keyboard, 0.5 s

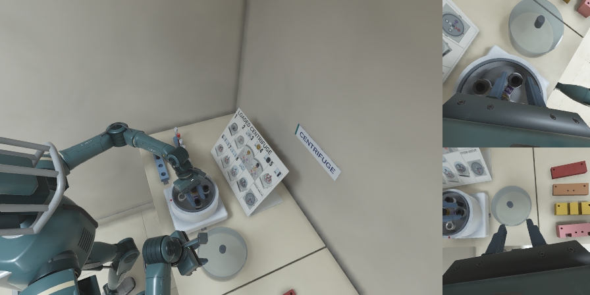R -40 800 275, 43 87 26, 52 0 -86, 43. L -65 902 523, 33 88 -34, -72 0 -70, 39. Base. Camera 1050, 2 75 67, 100 -3 0

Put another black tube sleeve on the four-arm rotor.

L> a21 r57 w29 q6
